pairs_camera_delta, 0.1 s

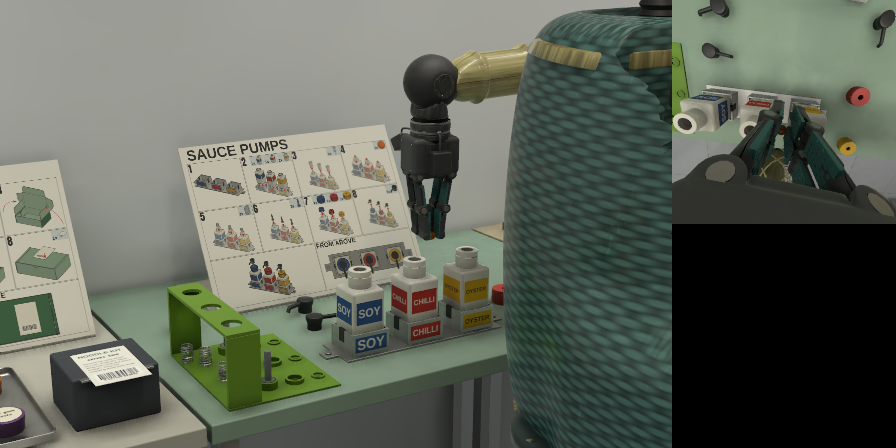R 148 2 1789, 0 96 28, 94 -10 33, 12. Camera 660, -1 -96 -27

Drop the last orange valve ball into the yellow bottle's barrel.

position x=+34 y=+3 z=+12 rotation rx=-0.4 ry=-6.1 rz=-2.3 grip=-12
